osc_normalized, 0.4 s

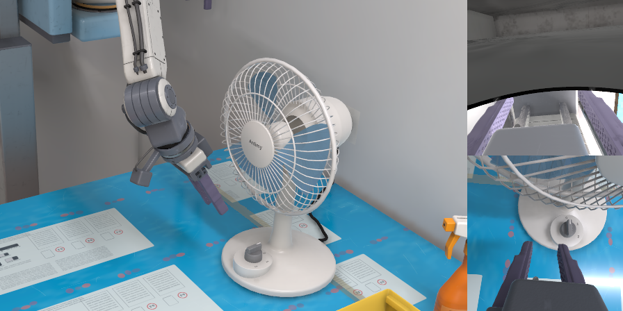R 233 -700 143, 52 -3 -85, -2 -100 2, 30. L 616 -52 288, 0 0 -100, 0 -100 0, 80. Camera -444 -1624 807, 55 71 -45, 81 -58 7

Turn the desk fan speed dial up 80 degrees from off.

[0.163, -0.194, -0.222, -0.017, -0.241, -0.009, 0.24, 0.000, 0.001, 0.000, 0.000, 0.000, 0.000, -1.00]
